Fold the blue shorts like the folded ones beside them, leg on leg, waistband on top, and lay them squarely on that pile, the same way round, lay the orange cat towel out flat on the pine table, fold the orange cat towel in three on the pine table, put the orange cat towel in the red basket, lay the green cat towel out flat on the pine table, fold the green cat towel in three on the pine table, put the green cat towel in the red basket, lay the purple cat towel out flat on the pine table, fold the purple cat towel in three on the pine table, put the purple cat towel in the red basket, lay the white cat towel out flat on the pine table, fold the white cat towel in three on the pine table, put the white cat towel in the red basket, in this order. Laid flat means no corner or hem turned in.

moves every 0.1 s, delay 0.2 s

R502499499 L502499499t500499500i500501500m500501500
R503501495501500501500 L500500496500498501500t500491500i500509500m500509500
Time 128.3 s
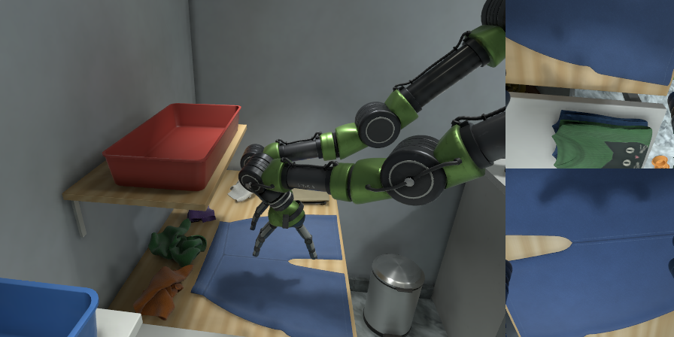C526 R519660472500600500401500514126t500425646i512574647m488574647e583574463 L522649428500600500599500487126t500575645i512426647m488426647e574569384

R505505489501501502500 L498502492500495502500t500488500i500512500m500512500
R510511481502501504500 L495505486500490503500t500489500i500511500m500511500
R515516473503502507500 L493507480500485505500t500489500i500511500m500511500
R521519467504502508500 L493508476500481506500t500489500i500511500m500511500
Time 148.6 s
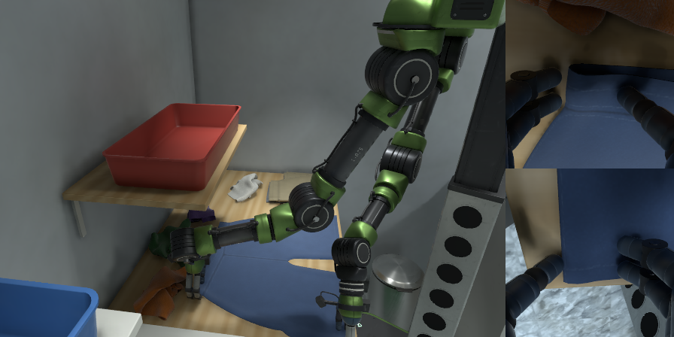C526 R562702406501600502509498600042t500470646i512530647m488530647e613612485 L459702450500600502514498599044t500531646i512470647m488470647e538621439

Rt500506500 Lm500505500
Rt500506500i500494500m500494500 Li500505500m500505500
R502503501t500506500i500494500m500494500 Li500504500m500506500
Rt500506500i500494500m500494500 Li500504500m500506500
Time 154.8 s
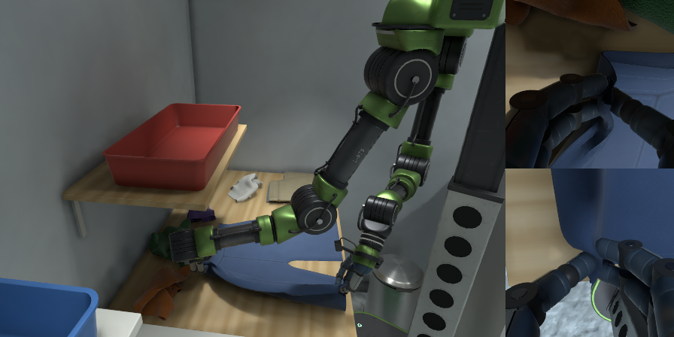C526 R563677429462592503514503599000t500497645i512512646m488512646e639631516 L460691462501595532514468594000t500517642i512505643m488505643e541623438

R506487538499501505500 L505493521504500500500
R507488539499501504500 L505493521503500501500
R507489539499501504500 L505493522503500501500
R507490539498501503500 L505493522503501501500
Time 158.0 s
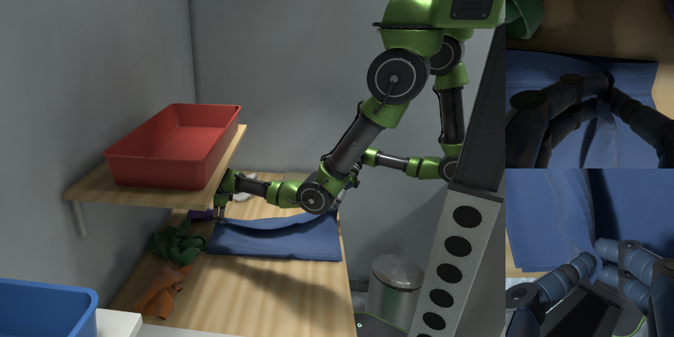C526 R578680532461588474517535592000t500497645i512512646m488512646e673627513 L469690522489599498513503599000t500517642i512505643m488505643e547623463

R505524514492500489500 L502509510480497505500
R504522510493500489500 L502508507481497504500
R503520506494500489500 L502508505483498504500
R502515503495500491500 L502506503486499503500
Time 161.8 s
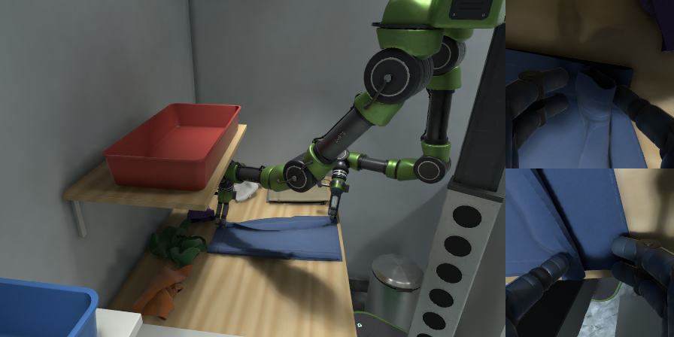C526 R582697548487597477527525593035t500474645i512526647m488525647e659631522 L470698533488597477512524596035t500527646i512474647m488475647e540615477

R503499514506499499500 L503499514506501500500
R503499514506499499500 L503499514506501500500
R502499514505499499500 L503498514506500500500
R503499514505499499500 L503498514506500500500
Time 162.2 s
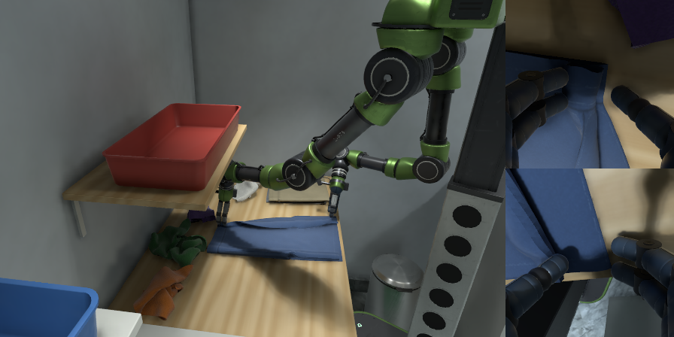C526 R583697553489598484526519595035t500474645i512526647m488525647e658631522 L471698538489598484512517598035t500527646i512474647m488475647e539614478

R503498513506499499500 L503498514506500500500
R503497511507499500500 L504497513506501501500
R502494509507499501500 L504496512506501502500
R502491507506499502500 L505494509506501502500
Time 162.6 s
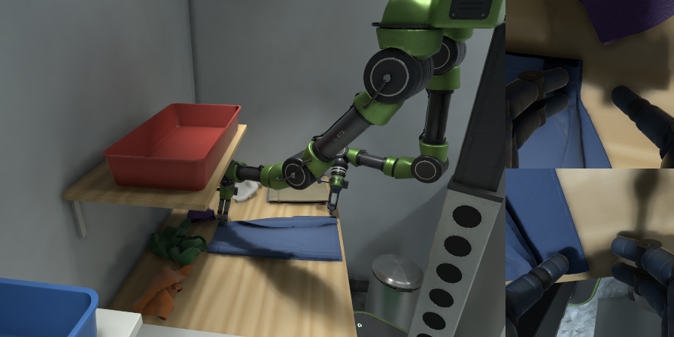C526 R583697558490599491525511596035t500474645i512526647m488525647e657632523 L472697544489599492513510599035t500527646i512474647m488475647e539614479

R502487505505499502500 L505492507506501502500
R502485504505499502500 L505490505505501502500
R501485502504499501500 L505490504504501502500
R501486501504499501500 L505491503504500502500
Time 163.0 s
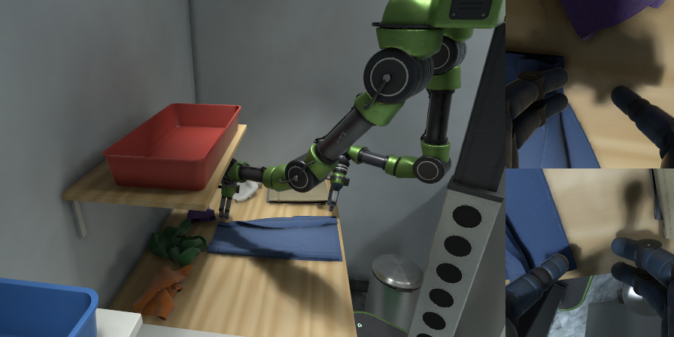C526 R584694561488599497524506597035t500474645i512526647m488525647e659631522 L473695547486599498514504599035t500527646i512474647m488475647e541615477

R501488500503499501500 L504492502503500502500
R501490500 L504494501502500502500
R501492500502499501500 L502495501
L502497500501500501500
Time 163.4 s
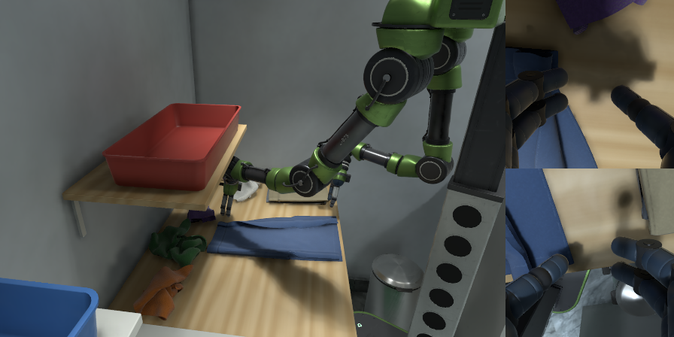C526 R584690561486599501523502597035t500474645i512526647m488525647e660631521 L474693548484599502514501599035t500527646i512474647m488475647e544618475

hold
R500499500 L501499499
hold
hold
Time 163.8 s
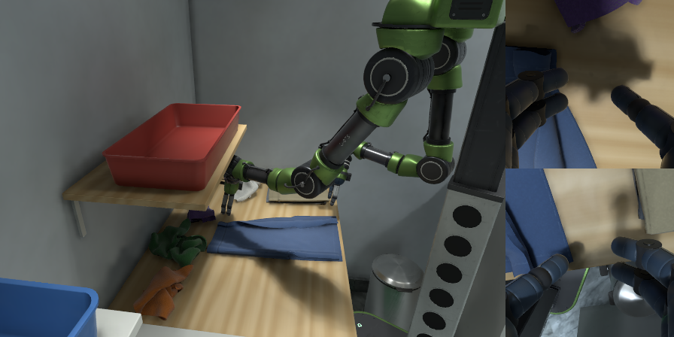C526 R584688562486599502522501598035t500474645i512526647m488525647e661631520 L475692549483598503514500599035t500527646i512474647m488475647e546619474

hold
R499500496501497500500 L506498495500502500500
R498501492502493500500 L513498491499505501500
R496502486504488500500 L522497485498508502500
R495503482506484500500 L529497481498511503500
R494503479507482500500 L533497478498513504500
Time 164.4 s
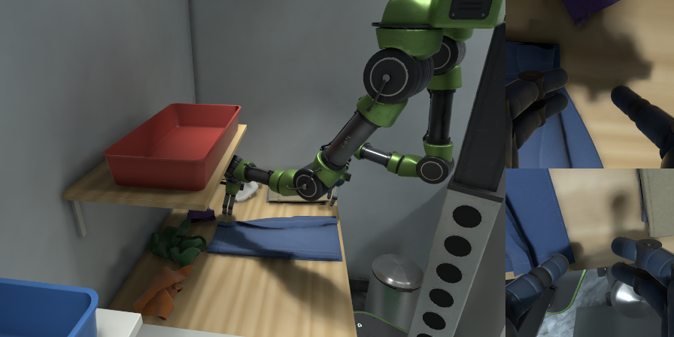C526 R583689560486599503516499599035t500474645i512526647m488525647e661631521 L478691546482598503519501598035t500527646i512474647m488475647e549621472

R494503478507481500500 L534497477498513504500
R495502478507480500500 L533497477497513504500
R495502479507480500500 L531497478497513503500
R496502479507480500500 L529498478497513503500
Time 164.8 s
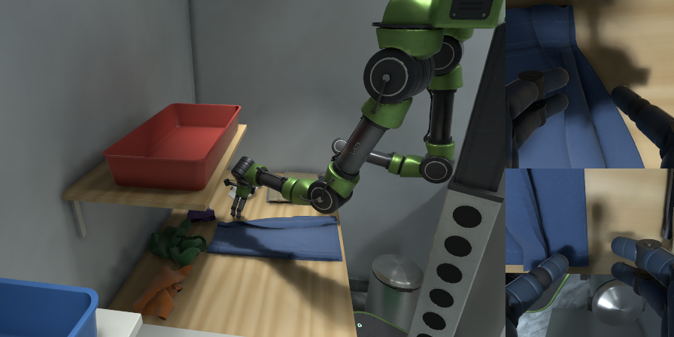C526 R581690553485599508497491600035t500474645i512526647m488525647e663631522 L488691540478598503531504595035t500527646i512474647m488475647e557626465

R497502478506480500500 L528499479497513503500
R497502478506480500500 L527500479496514503500
R498502478506480501500 L526499480496514502500
R498502478506480501500 L525499480496513502500
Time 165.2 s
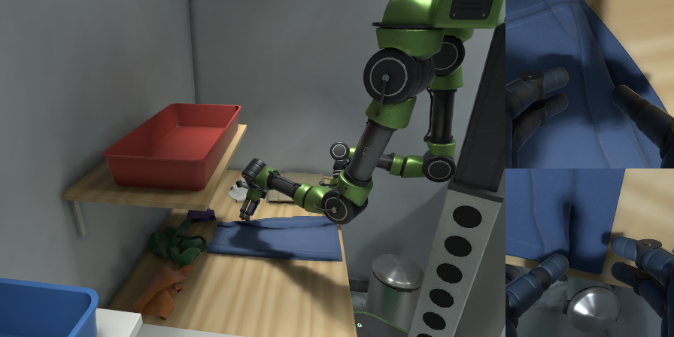C526 R580690546482598512473483595035t500474645i512526647m488525647e665631524 L498690533475597504545509589035t500527646i512474647m488475647e566630457

R498501478506480501500 L524500480496513501500
R498501479506480501500 L524500480496513501500
R499500479506480501500 L523500481496513501500
R500500478505480501500 L523500481496513502500
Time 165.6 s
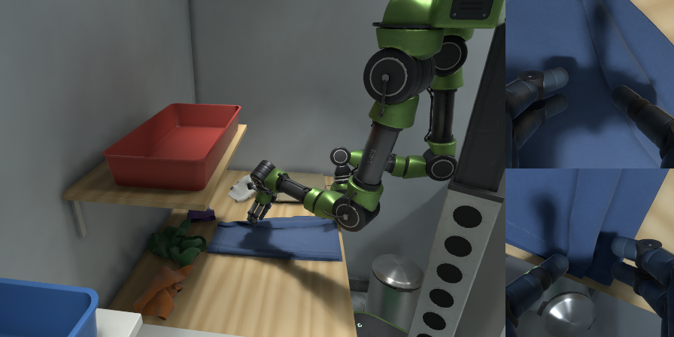C526 R579691539478596515452476584035t500474645i512526647m488525647e666631526 L506690526473596503559514580035t500527646i512474647m488475647e573631452

R501500478505480501500 L523500481496513502500
R501500478505480501500 L523499481495514502500
R501500478506480501500 L522499481495513501500
R502500478506480501500 L522500481495513501500
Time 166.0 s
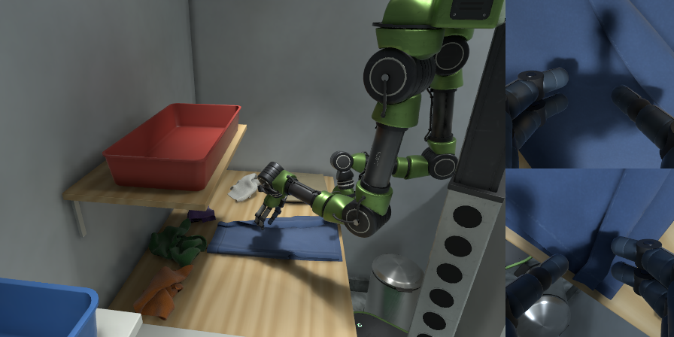C526 R578691532473595516434470569035t500474645i512526647m488525647e668630529 L514690520471596503570519569035t500527646i512474647m488475647e578632446

R503500478505480501500 L521500481496513501500
R503500479505480501500 L520500481496514502500
R504499478505480502500 L520500482496513502500
R505499478505480502500 L519500483496513502500
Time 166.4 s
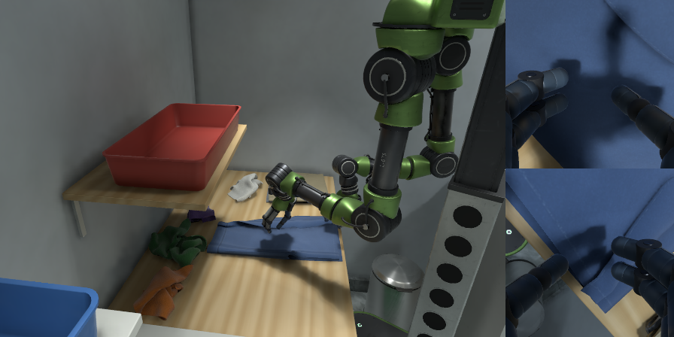C526 R579691523468593515419465546035t500474645i512526647m488525647e668630533 L522690513470595503581524554035t500527646i512474647m488475647e585632440

R505499478505480502500 L518500483496513501500
R506500479505480501500 L517500483496513501500
R506499479505480501500 L517500483496513501500
R507499479505480501500 L516500484495514502500
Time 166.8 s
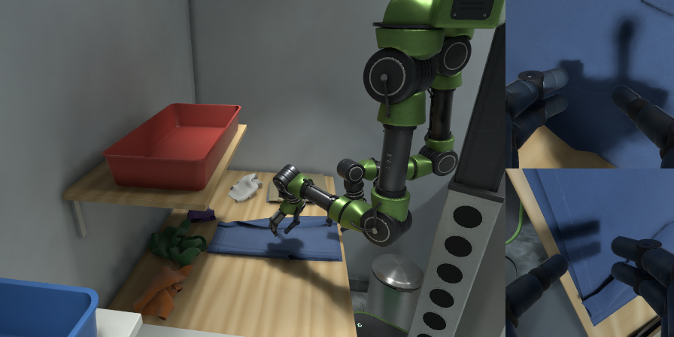C526 R580691516462592512411460523035t500474645i512526647m488525647e669630536 L528690507468595503588528539035t500527646i512474647m488475647e589632435

R507498479505480501500 L514500484496513502500
R507499481505481501500 L513500486496512502500
R506499483504483501500 L511500487496511501500
R505499487503487501500 L508500490497509501500
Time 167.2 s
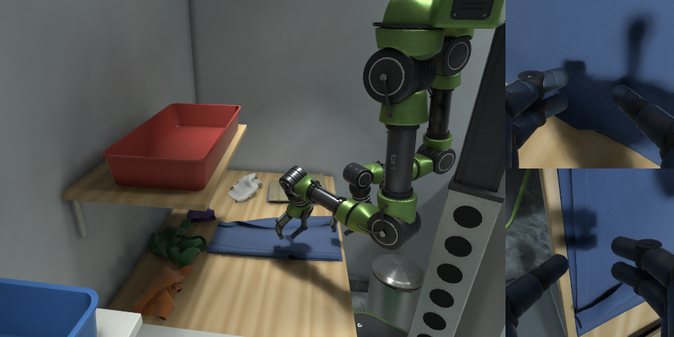C526 R582691510459591509409459502035t500474645i512526647m488525647e668630538 L532690502467594504592531526035t500527646i512474647m488475647e592631432

R504499490502490501500 L506501492498506501500
R503499494
hold
L501499500500501500500
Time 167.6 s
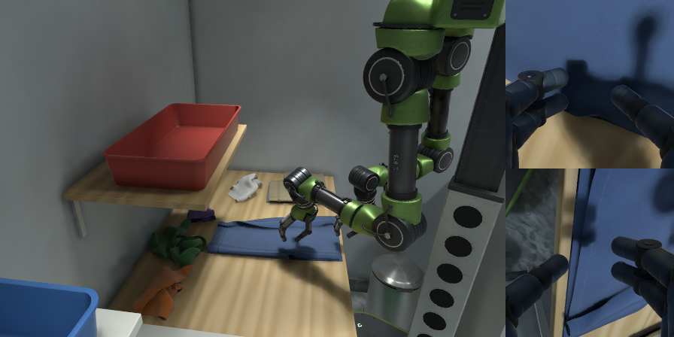C526 R584691506457590506410458487035t500474645i512526647m488525647e668630541 L535691499466594504593533515035t500527646i512474647m488475647e594631429

hold
hold
hold
R500498500 L500498500
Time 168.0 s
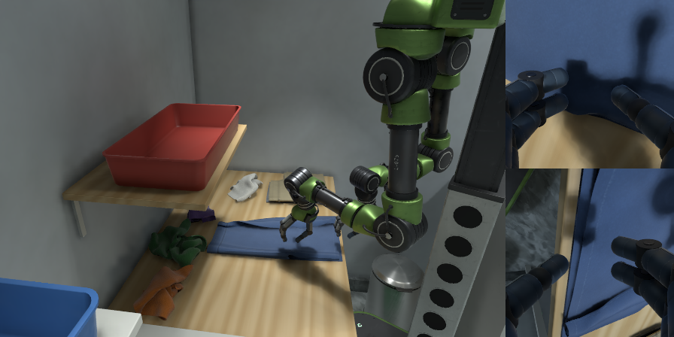C526 R584691505457590506411458486035t500474645i512526647m488525647e668630541 L535691499466594504593533514035t500527646i512474647m488475647e594630429

R500492500e500492500 L500492500e500492501
R500483500e500483500 L500483499e500483500
R501474500e500476500 L500474499e500476500
R501469499e500474500 L501469499e500474500
R501469499e500474500 L501469500e500474500
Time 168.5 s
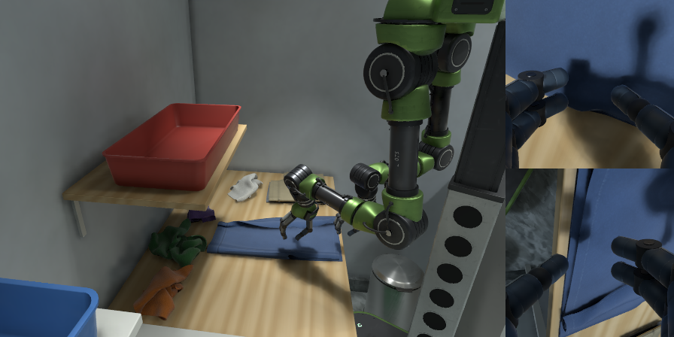C526 R584687505457590506411458486035t500474645i512526647m488525647e668628541 L535687499466594504593533514035t500527646i512474647m488475647e594628429

R501471499e500474500 L501471500e499474500
R500474500e500474500 L501473500e499474501
R500475500e500474500 L500474500e500474500
R500477500e500474500 L500477500e500474500
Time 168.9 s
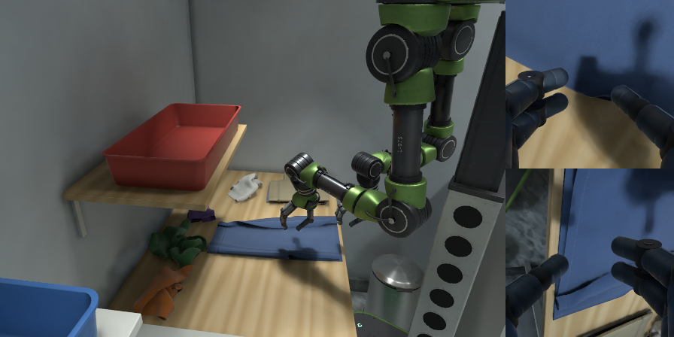C526 R584676505457590506411458486035t500474645i512526647m488525647e668616541 L535675499466594504593533514035t500527646i512474647m488475647e594617429

R501483500e500477500 L500484499e500477500
L501492499
hold
hold
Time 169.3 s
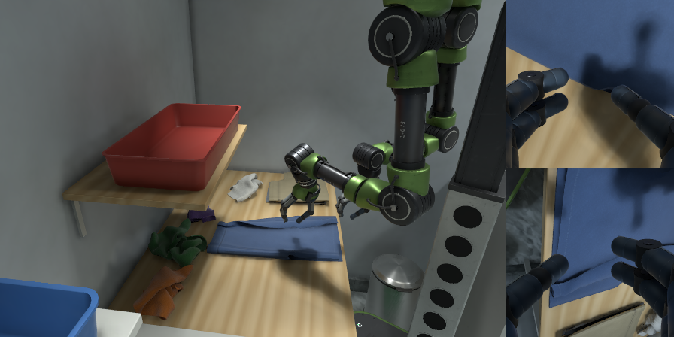C526 R584670505457590506411458486035t500474645i512526647m488525647e668610541 L535670499466594504593533514035t500527646i512474647m488475647e594611429

hold
B503500500
B514500500
B528501500
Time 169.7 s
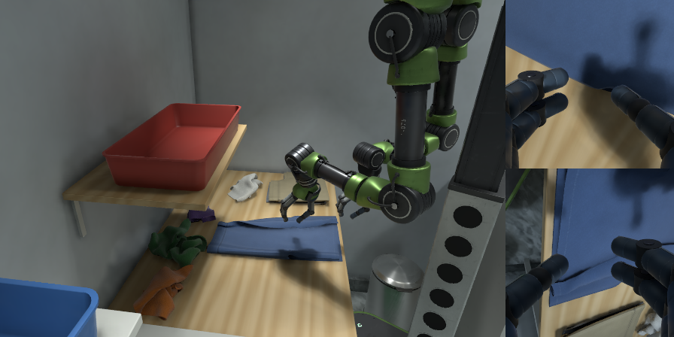C526 R584669505457590506411458486035t500474645i512526647m488525647e668609541 L535669499466594504593533514035t500527646i512474647m488475647e594609429

R497501502 B539501499
B544501499
B541501499
B531501500
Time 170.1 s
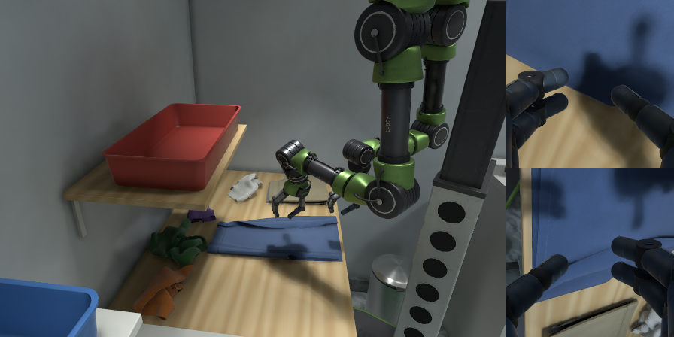C526 R572669514457590506411458486035t500474645i512526647m488525647e656609550 L523669508466594505593533514035t500527646i512474647m488475647e581609438

B515500500
hold
hold
hold
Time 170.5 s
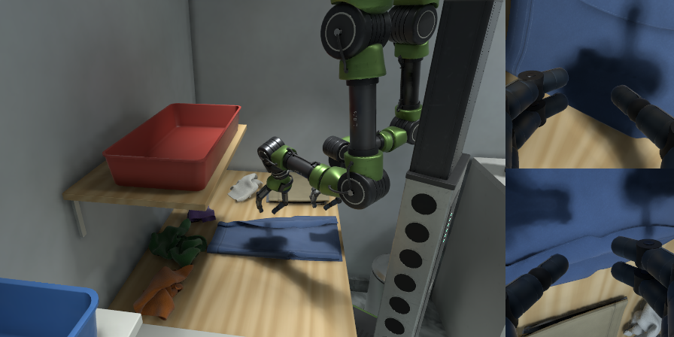C526 R563670520457590505410458486035t500474645i512526647m488525647e649608555 L515670514467594504594533514035t500526646i512474647m488475647e575609443

hold
hold
hold
hold
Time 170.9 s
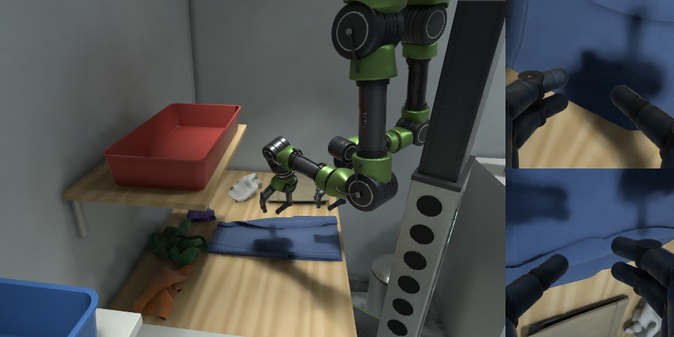C526 R566669519456590506411458486035t500474645i512526647m488525647e649609555 L517669512466594505593533514035t500526646i512474647m488475647e575609443

hold
hold
hold
hold
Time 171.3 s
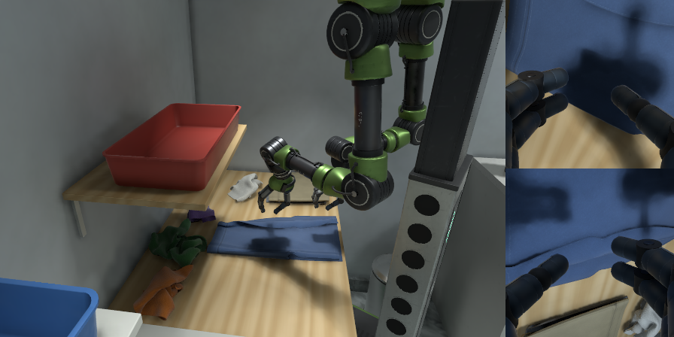C526 R565669519457590506410458486035t500474645i512526647m488525647e649609555 L516669513466594504593533514035t500526646i512474647m488475647e575609443

hold
R499502500500500499500t500493500i500507500m500507500 L499502501t500506500i500494500m500494500
R499505500500500498500t500484500i500515500m500516500 L499504501499501499500t500514500i500486500m500485500
R499509500500500497500t500477500i500523500m500523500 L499507501499501498500t500522500i500478500m500478500
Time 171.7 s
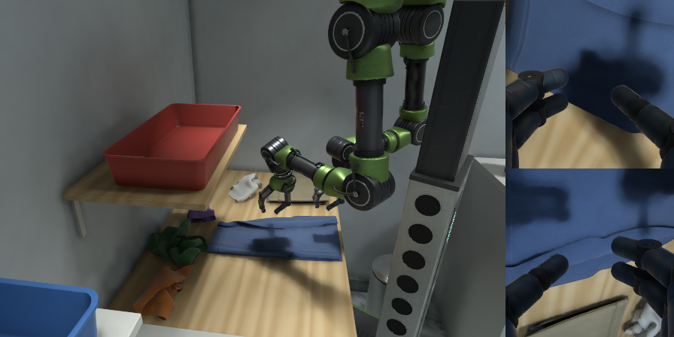C526 R565669519457590506410458486035t500474645i512526647m488525647e649609555 L516669513466594504593533514035t500527646i512474647m488475647e575609443

R498512500500500496500t500474500i500527500m500527500 L498510501499502497500t500526500i500474500m500474500
R497514500500500495500t500473500i500528500m500528500 L497512501499502497500t500528499i500472499m500472499
R497515500500500494500t500476500i500524500m500524500 L496513502498502496500t500527499i500475500m500473499
R497514500500500494500t500484501m500515500 L496514502498502496500t500517500i500484500m500483500
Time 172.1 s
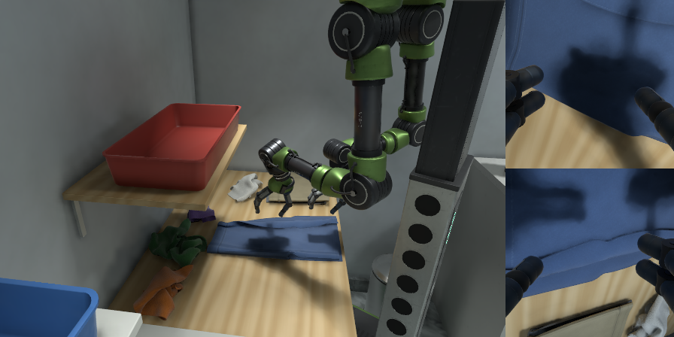C526 R565673519460591506409461486085t500448646i512551647m488550647e647609553 L516672513468595504594531512083t500551646i512451647m488451647e574610444

R497514501500500494500t500489500i500510499m500511499 L496514502498502496500t500511499i500488499m500488499
R497514501500500494500i500505499 L496514502498503496500m500495500
R497514501500500494500 L496513502499502496500
R498514500500500494500 L496514502499502496500t500501500i500499500
